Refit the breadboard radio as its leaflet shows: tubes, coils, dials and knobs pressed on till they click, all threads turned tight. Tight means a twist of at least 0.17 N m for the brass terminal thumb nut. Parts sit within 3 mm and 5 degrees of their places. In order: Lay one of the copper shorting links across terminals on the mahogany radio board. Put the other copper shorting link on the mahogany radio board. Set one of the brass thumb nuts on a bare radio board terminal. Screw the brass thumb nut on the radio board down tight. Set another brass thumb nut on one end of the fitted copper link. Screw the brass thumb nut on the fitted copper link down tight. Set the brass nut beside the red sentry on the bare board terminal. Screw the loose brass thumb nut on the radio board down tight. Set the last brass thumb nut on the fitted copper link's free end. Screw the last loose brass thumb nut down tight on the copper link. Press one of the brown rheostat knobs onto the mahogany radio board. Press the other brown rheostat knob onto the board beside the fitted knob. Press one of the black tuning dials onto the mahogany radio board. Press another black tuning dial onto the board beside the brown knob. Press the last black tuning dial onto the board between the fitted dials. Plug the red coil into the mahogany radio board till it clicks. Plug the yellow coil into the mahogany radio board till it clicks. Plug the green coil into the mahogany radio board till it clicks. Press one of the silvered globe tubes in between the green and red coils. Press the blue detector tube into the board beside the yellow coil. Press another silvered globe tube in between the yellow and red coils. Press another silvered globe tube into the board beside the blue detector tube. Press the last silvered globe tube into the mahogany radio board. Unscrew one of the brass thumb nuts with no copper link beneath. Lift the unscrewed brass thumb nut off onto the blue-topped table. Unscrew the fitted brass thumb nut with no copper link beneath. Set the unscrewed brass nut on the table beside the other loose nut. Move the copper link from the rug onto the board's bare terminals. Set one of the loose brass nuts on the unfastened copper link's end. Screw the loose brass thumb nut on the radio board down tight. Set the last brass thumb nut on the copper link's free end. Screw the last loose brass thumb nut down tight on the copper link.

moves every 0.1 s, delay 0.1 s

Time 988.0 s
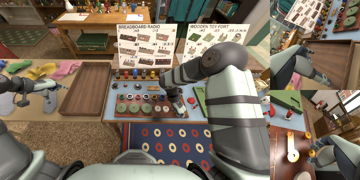C553 R564644318499600501574501432027t511519604i520559605m504559605r491536548e555539304 L405603321500600500449500414061t512511603i513411604m505464562r491466555e429511277

R502501499500447500500r500499505
R501501499500447500500r501499504
R501501499501447500500r501499504
R501500499501448500500
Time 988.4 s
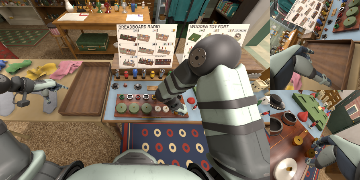C553 R564644317499600500600501505032t512517604i520562605m505562605r492534554e543533300 L405603321500600500449500414061t512511603i513411604m505464562r491466555e428511277

R501500500500448500500
R501501501500448500500
R501501500500450501500
R501501500501458501500e552494499
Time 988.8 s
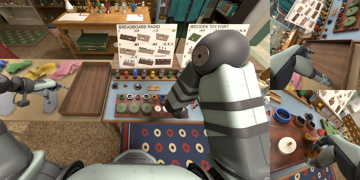C553 R564644317499600500569501572033t512517604i520562605m505562605r492534555e543530298 L405603321500600500449500414061t512511603i513411604m505464562r491466555e428511277

R501500500501467500500
R501501500500472500500
R501500500500473500500
R501501500500474500500
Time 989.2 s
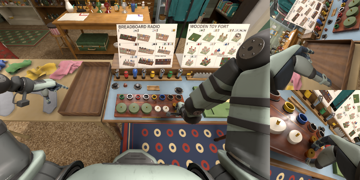C553 R564643318499600500528500596033t512517604i520562605m505562605r492534555e566528296 L405603321500600500449500414061t512511603i513411604m505464562r491466555e428511277

R501501500500473500500
R501501500500473500500
R500500500501472500500
R499500500501465500500
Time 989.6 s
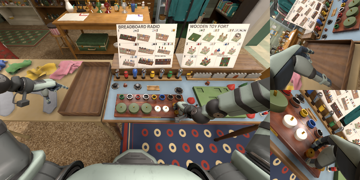C553 R564643318499600501491499600033t512517604i520562605m505562605r492534555e594531285 L405603321500600500449500414061t512511603i513411604m505464562r491466555e428511277

R500501500500457500500e530511475
R500501500500452500500
R500501500500449500500
R499501499500447500500
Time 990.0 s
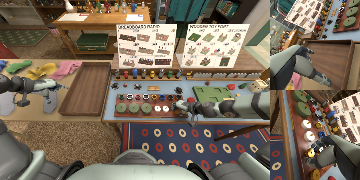C553 R564643319499600501434498575033t512517604i520562605m505562605r492534555e606536276 L404603321499600500449500414061t512511603i513411604m505464562r491466555e428512277

R499501499500446500500
R499501499500447500500
R499501498500447500500
R498500498500447500500
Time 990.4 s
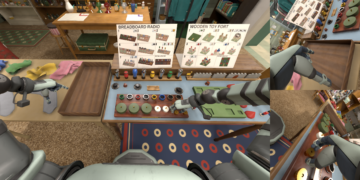C553 R564644319499600502400499507033t512517604i520562605m505562605r492534555e600537283 L405603321499600500449500414061t512511603i513411604m505464562r491466555e428511277

R499500498499447499500
R499501498499447499500
R499501498500447500500
R499501498500448500500
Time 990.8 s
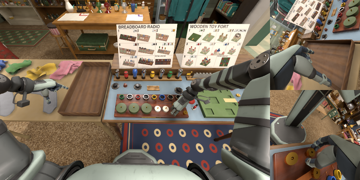C553 R564644318499600501431500428033t512517604i520562605m505562605r492534555e577538299 L405603321499600500449500414061t512511603i513411604m505464562r491466555e428511277

R499501498500447500500
R499501499499461500500
R500500499500482500500
R501501499500496500500
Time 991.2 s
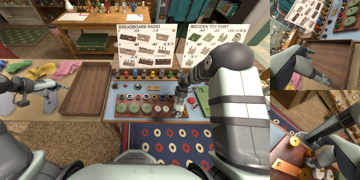C553 R564644318499600500478500402033t512517604i520562605m505562605r492534555e559539304 L405604321500600500449500414061t512511603i513411604m505464562r491466555e429511277

hold
Ri500499500
Rt501503500i500496500m500497500
R501500499500502500500t501507500i500492500m500493500
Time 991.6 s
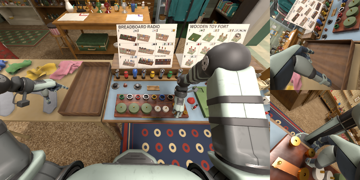C553 R564644318499600500479500402032t512517604i520561605m505562605r492534555e557540304 L405603321499600500449500414061t512511603i513411604m505464562r491466555e428511277

Rt501510500i500494500m500490500
Rt500508500i500494500m500495500
Rt500498500i500499500m500498500
Rt500505499i499495499m500497499r500500499
Rt501513496i499492497m500494497r500500498
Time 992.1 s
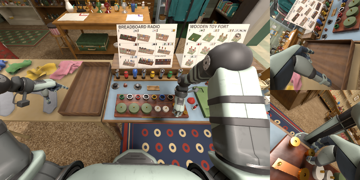C553 R564644318499600500478500403020t513522604i520555606m505555605r492534555e557539304 L405603321500600500449500414061t512511603i513411604m505464562r491466555e428511277

Rt502519494i498490496m499492496r500500497
R500501500500514500500i499491497
R500501500500535500500i498490497m500492497r500500498e551497491
R501501500501550501500i498489497r500500498
R501500500501554501500m500493498r500500498
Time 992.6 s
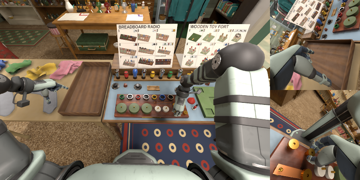C553 R564644318499600500456500410017t513524604i520555605m505553604r492534552e567539302 L405604321500600500449500414061t512511603i513411604m505464562r491466555e429511277

R501501500500554500500
R501501500499554500500m500492497r500500498
R501501500500555500500
R501501500500554500500
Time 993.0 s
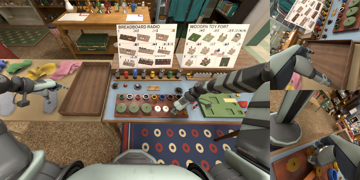C553 R564644319498600500405499468017t512524604i520555605m505554605r492534550e592538292 L405603321500600500449500414061t512511603i513411604m505464562r491466555e428512277

R501501500500553500500r500501498
R501501500500554500500
R501501499500555500500
R501501499500554499500
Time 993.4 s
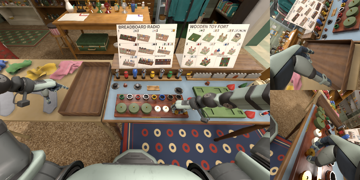C553 R564644319498600500411498545017t513524604i520554605m506553605r492535548e605537279 L405603321500600500449500414061t512511603i513411604m505464562r491466555e428512277

R501501500500551499500r499501499e502498496
R501501499500546499500
R502501499500542500500
R501501499500536499500
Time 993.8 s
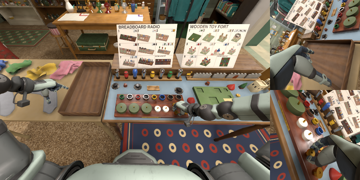C553 R564643318498600500465499594017t512524604i520554605m506553605r491536547e606536277 L405603321499600500449500414061t512511603i513411604m505464562r491466555e428512277

R501501499500531499500
R501501499500528500500
R501501499500527500500
R501501499500528500500
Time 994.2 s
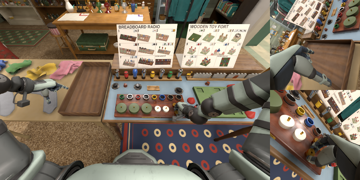C553 R564644318498600500511500599017t513524604i520554605m506553605r491536547e587530289 L405603321499600500449500414061t512511603i513411604m505464562r491466555e428512277

R501501499500529500500
R501501499501529500500
R501501499501532500500
R501501499500541500500
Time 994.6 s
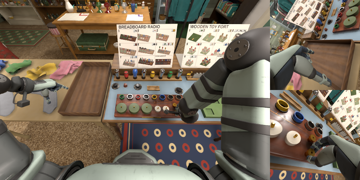C553 R564644317498600500553501585017t513524604i520554605m506553605r491536547e553530298 L405604321499600500449500414061t512511603i513411604m505464562r491466555e429511277

R501501499500550500500
R501501499500554500500
R501501499500555500500
R500501499500554500500
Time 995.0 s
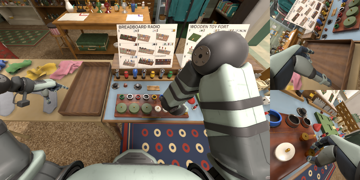C553 R565644318498600500592501538017t512523604i520553605m506553605r491536547e544531298 L405604321500600500449500414061t512511603i513411604m505464562r491466555e429511277

R500501499500555500500
R500501499499554500500t503519494i499491497m499494498r500501500
R500501499499554501500
R500501499500554501500
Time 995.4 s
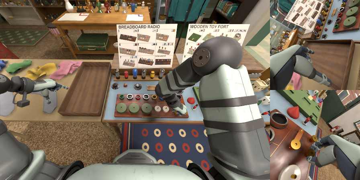C553 R564644318499600501592501460017t512524604i520553605m505553605r491536546e548536302 L405603321500600500449500414061t512511603i513411604m505464562r491466555e428511277

R501501499500554500500
R501501500500553500500
R500501500500547500500
R501501499500527501500t505518494i498490497m500493497
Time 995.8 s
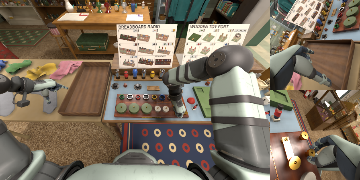C553 R564644318499600501528501404017t511524604i521554605m505554605r491537547e568544305 L405603321500600500449500414061t512511603i513411604m505464562r491466555e428511277

R501501499500509501500
hold
hold
hold
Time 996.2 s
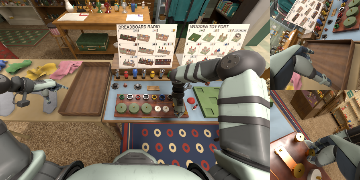C553 R564644318499600500512501401017t512524604i521554605m505553605r491537547e570545304 L405603321500600500449500414061t512511603i513411604m505464562r491466555e428511277

hold
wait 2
R501501499500499500500t503512497i498493498m500495498
R501501499500497499500t501503500i500498500m500499500
R501501499500494499500t500499500i500501500m500501500
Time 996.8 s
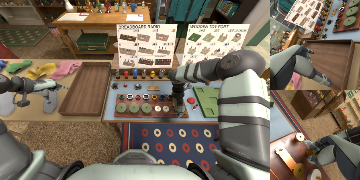C553 R564644318499600500513501401017t512524604i521554605m505553605r491537547e570545304 L405603321500600500449500414061t512511603i513411604m505464562r491466555e428511277

R501501499500488500500
R501501499500472501500i500501500m500501500
R501501499501456500500t500500499i500501500m500501500
R500501498501448500500t500497500i500504500m500504500
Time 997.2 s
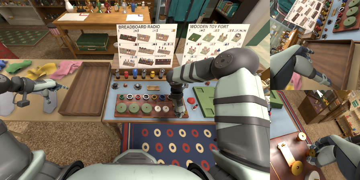C553 R564644318499600500542501409021t512522604i521555606m505555605r491537547e559541304 L405603321499600500449500414061t512511603i513411604m505464562r491466555e428511277

R500500498500446500500t500493500i500507500m500507500r500499503
R501500498500447500500i499506500r500499504
R502501499500447500500t500497500m501503500r500499504
R501501499500447500500r500499505
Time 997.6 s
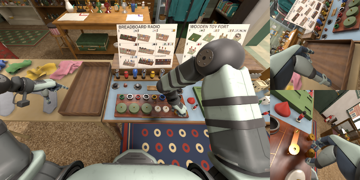C553 R565644318499600500590501457032t512516604i521561606m505561605r491536549e549536302 L405603321500600500449500414061t512511603i513411604m505464562r491466555e428511277

R501500500501448500500
R501500500501448500500r501499504
R501501500500448500500
R501501500500449500500e518495500
